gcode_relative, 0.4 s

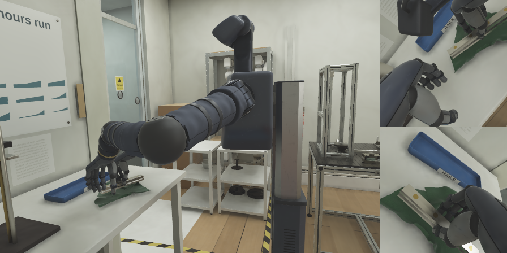R 540 111 63, 0 0 -100, 97 -25 0, 17, tips 17 30 124, 23 64 126, 4 61 126, -12 58 122, -28 59 109. L 490 277 104, -6 3 -100, -90 43 6, 54, tips 15 -12 125, 21 -81 125, 4 -81 125, -13 -82 122, -28 -84 109. Base. Camera 1 976 421, 26 -95 -14, -97 -26 -4

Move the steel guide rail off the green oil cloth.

T1 G91 G1 X7.0 Y-46.4 Z8.9 A0.0 B0.0 C3.7 S2.0
T2 G91 G1 X0.0 Y0.0 Z0.0 A0.0 B0.0 C0.0 S53.8
